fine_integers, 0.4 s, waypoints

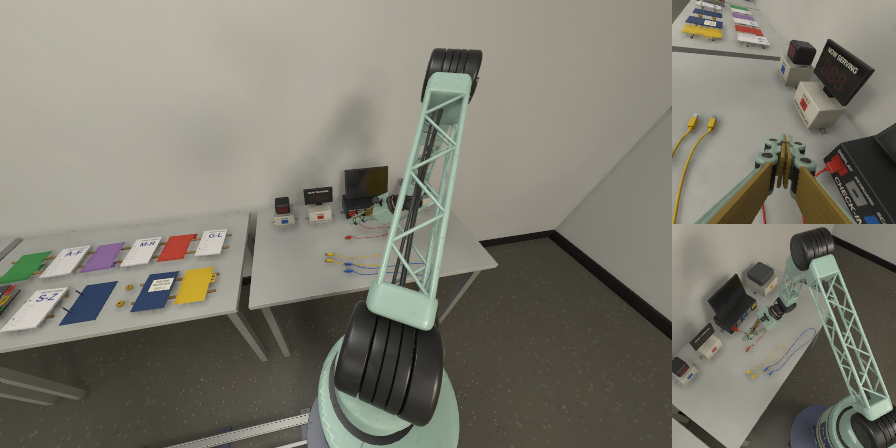R 465 -609 109, 73 21 -65, 38 -92 13, 0. Base. Camera 28 143 911, 42 -59 -69, -81 -59 0
46465,-60912,10919,-27442,-6323,-12950,0,0,0,0

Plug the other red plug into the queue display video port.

46024,-59087,9446,-24467,-11814,-11811,0,6,16,3
